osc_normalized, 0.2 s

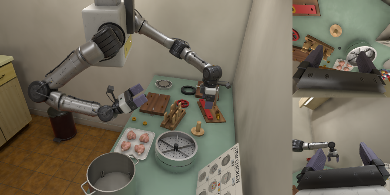R 199 -324 1257, 82 28 49, 28 -96 9, 94. L 535 -87 1080, 0 0 -100, 0 -100 0, 94. Base. Camera 308 -1129 1757, -9 84 -54, 99 11 0

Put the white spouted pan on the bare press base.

[0.000, 0.000, 0.000, 0.000, 0.000, 0.000, -1.00, -0.077, 0.170, -0.100, 0.004, 0.062, 0.025, -1.00, 0.000, 0.000, 0.000]
